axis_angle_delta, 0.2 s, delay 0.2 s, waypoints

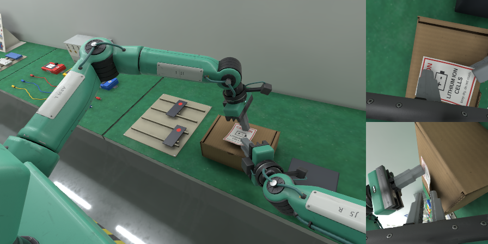R 566 -60 906, 61 74 -28, -26 -15 -96, 14. L 644 -23 894, 6 -26 -97, -99 -11 -3, 0. Base. Camera 159 -241 1449, 50 52 -69, 60 -78 -16

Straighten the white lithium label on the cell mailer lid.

right position: -1.9 -3.0 1.9; rotation: 0.20 0.12 0.97 0.8
left position: 0.0 0.0 -0.6; rotation: -0.48 0.88 0.03 0.1
base: 0.0 0.0 0.0
